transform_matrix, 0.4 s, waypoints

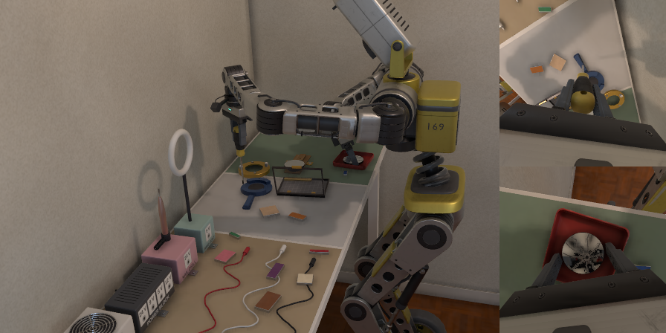R 242 -316 19, -32 -13 -94, -38 92 0, 83. L 528 75 236, 0 0 -100, 78 -63 0, 33. Base. Camera -141 1696 949, 33 -84 -42, -94 -33 -8
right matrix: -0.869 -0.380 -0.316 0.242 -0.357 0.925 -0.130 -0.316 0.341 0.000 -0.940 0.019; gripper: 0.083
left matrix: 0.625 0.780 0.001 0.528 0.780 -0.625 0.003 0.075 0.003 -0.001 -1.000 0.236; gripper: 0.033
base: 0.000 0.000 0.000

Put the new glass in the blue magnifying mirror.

right matrix: -0.946 -0.169 -0.275 0.251 -0.148 0.984 -0.098 -0.310 0.287 -0.052 -0.956 0.062
left gripper: 0.000
